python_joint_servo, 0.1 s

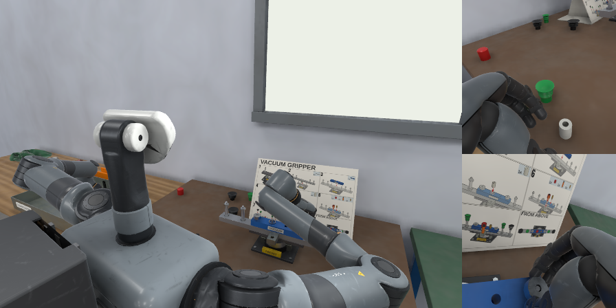R joints 63 47 -57 111 42 -103 97, 604 -106 123, 1 3 -100, 86 -51 -1, 20, tips 14 27 123, 25 64 125, 6 64 124, -14 43 56. L joints 105 120 -136 73 162 -71 -60, 326 608 52, -11 -47 -87, -97 24 -1, 37, tips 17 -20 123, 26 -73 125, 6 -73 124, -13 -40 67. Torso joints 589. Base. Camera -157 -370 648, 76 56 -31, 59 -81 -1
right.servo_j([1.103, 0.823, -1.003, 1.946, 0.737, -1.801, 1.694])
right.gripper.move(0.020)
right.move_thumb(0.014, 0.027, 0.123)
right.move_index(0.025, 0.064, 0.125)
right.move_middle(0.006, 0.064, 0.124)
right.move_ring(-0.014, 0.043, 0.056)
left.servo_j([1.833, 2.099, -2.382, 1.268, 2.824, -1.246, -1.046])
left.gripper.move(0.037)
left.move_thumb(0.017, -0.020, 0.123)
left.move_index(0.026, -0.073, 0.125)
left.move_middle(0.006, -0.073, 0.124)
left.move_ring(-0.013, -0.040, 0.067)
torso.move(0.589)
base.move(0.000, 0.000, 0.000)

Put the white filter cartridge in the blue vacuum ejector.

right.servo_j([1.107, 0.816, -1.006, 1.937, 0.739, -1.808, 1.701])
right.gripper.move(0.022)
right.move_index(0.025, 0.065, 0.124)
right.move_middle(0.006, 0.065, 0.124)
right.move_ring(-0.013, 0.043, 0.056)
left.servo_j([1.759, 2.236, -2.248, 1.470, 2.718, -1.089, -0.880])
left.move_middle(0.006, -0.073, 0.125)
